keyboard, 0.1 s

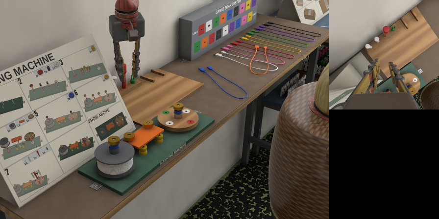R -110 623 1288, -3 99 14, 95 -1 31, 29. Base. Camera 761, 0 51 86, 100 0 0

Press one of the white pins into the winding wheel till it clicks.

> a12 r1 w7 i1 q8
